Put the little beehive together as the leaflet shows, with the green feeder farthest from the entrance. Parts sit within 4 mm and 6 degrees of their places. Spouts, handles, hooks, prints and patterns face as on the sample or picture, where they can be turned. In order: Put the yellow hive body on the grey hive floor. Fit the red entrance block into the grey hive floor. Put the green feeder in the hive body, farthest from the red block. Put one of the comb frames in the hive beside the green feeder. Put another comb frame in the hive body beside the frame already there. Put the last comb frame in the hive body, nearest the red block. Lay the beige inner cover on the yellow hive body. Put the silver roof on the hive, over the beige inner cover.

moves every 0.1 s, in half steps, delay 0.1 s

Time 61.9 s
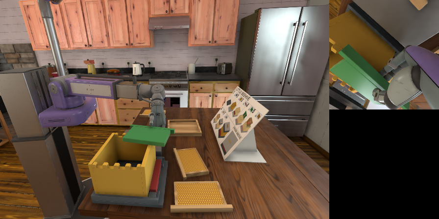C522 R484581404495494400499600494023t515528622i521566623m504566623r488566620l472568608e467555462

Ri500494499m500494500r500494500l500495500
R500498500t500501500i500499500m500499500r500494500l500495500
Rt501510496i500497499m500498498l500495500
Rt502519492i499493498m500496497r500497499
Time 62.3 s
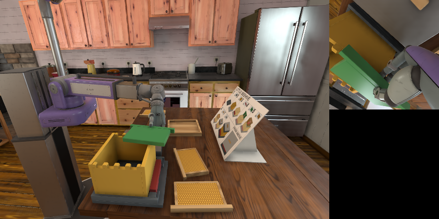C522 R484581404495494400499600494016t515530623i521561623m504561624r488560620l472562608e467555462

Rt502525489i499489497m500494497r500495498
Rt502523490
Rt502521491i500488497
Rr501494498
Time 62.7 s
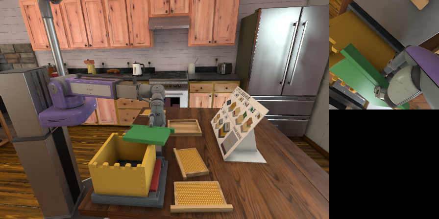C522 R484581404495494400499600494014t515533622i521561622m504561623r487561620l472559608e467555462

hold
hold
R497486498503502495500
R495472497506508490500
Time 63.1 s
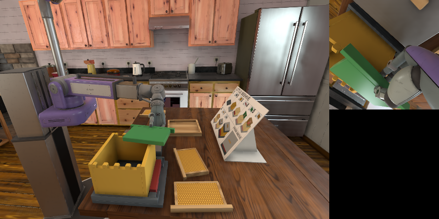C522 R484581404495494400499600494014t515533622i521561622m504561623r487560620l472559608e467555462

R494462494510514483500
R492456490515518476500
R488454486515522472500
R483452482516522470500
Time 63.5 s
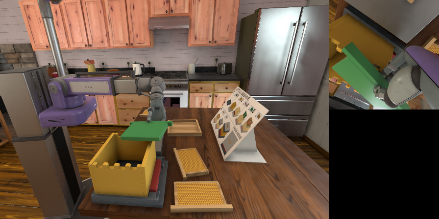C522 R483574402484504401513599502013t516533622i521561623m504561622r487559620l472559608e467547459

R480454479516522470500
R478456478516520470500
R479456473515520467500
R477456472514518466500
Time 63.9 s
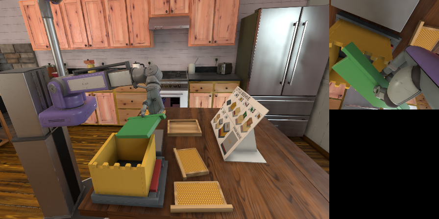C522 R479565398472520406534593510013t517533622i521561623m504561622r487559620l472559608e464534451

R475456471515518464500t500521491
R475458471515516467500
R475458471517516468500
R475462471517516468500
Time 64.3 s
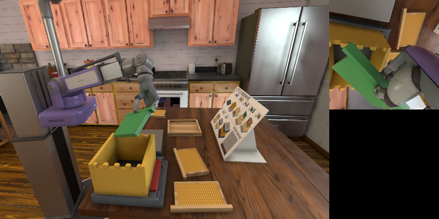C522 R474558393468538413557581514013t516533622i521561623m504561622r487559620l472559608e456522442

R473466472519518469500
R471472475520518470500
R470478477522518471500
R469482479524518472500t499521491
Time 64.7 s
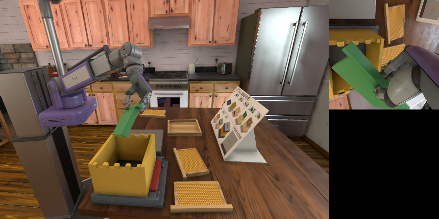C522 R469552388468556424575564516013t516533622i521561623m504561622r487559620l472559608e447513433

R466488479524520475500
R465490481526520476500
R464490478526520476500
R465490477526520476500
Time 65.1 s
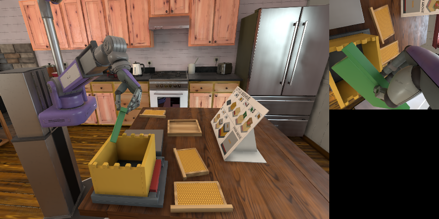C522 R462550384471574440587547515013t516533622i521561623m504561622r487559620l472559608e438508423

R465492477524520475500
R465494477524522475500
R467500478523522474500
R469504479523522474500
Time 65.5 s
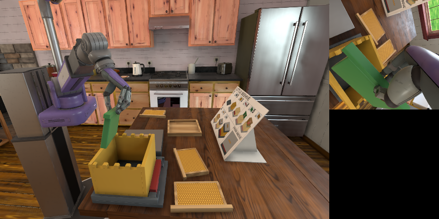C522 R456550380478588458596528508013t516533622i521561623m504561622r487559620l472559608e427506413

R472512481520522475500
R477518484517520475500
R484520488515518479500
R490516494512514484500t498521492m500496499r501495498
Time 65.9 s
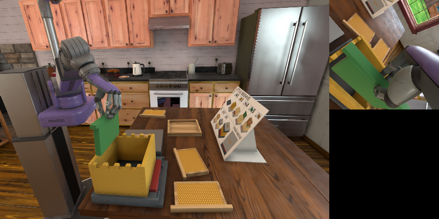C522 R451553377489596474599510497013t516533622i521561623m504561622r487559620l472559608e416509407

R495508497
hold
R500500500498500499500
hold
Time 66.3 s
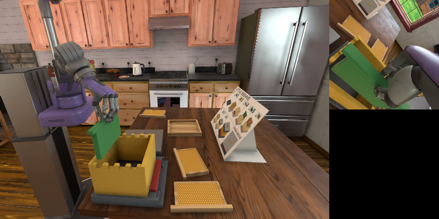C522 R450555376493597478600505492014t515532622i521561622m504561623r488559620l472559608e412512405

R501498503500500500500
R501508503502498501500
R502526504503494502500
R502548504502494504500
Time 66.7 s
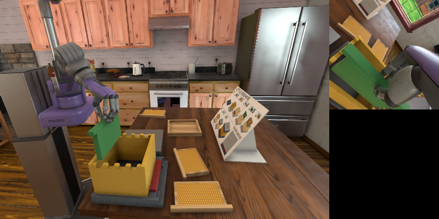C522 R450556376493597478600505493014t515532622i521561622m504561623r488559620l472559608e412513405

R502566504503498507500
R502576504501500510500
R502576501500500512500
R502564501501500510500
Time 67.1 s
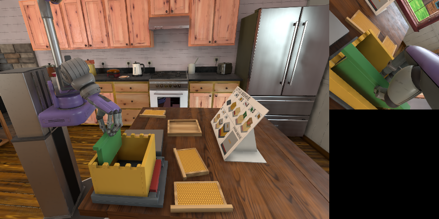C522 R451570377488597480599511495014t515532622i521561622m504561623r488559620l472559608e414522404

R502548501500500507500
R501532503500500504500
R499524502
R499520502
